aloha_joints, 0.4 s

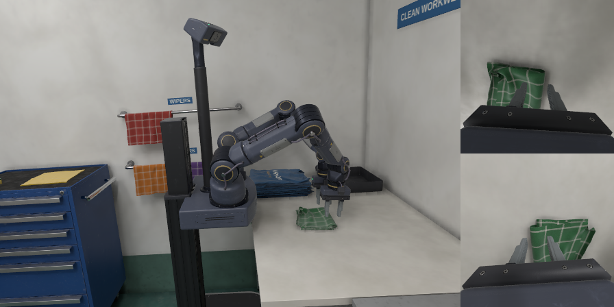R joints 7 59 22 91 -48 49 -47, 493 -99 859, -6 8 -100, -100 -1 6, 40. L joints 2 64 27 87 -51 52 -38, 494 35 859, -6 -9 -99, 100 0 -6, 42. Torso joints 578. Base. Camera 119 -1312 1420, -3 97 -22, 100 2 -7
[0.040, 1.113, 0.464, 1.526, -0.891, 0.905, -0.662, 0.38, 0.124, 1.022, 0.388, 1.593, -0.832, 0.856, -0.813, 0.37, 0.578, 0.000, 0.000, 0.000]

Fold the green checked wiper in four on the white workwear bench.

[0.040, 1.188, 0.428, 1.486, -0.918, 0.859, -0.665, 0.41, 0.133, 1.098, 0.356, 1.551, -0.858, 0.816, -0.826, 0.39, 0.578, 0.000, 0.000, 0.000]
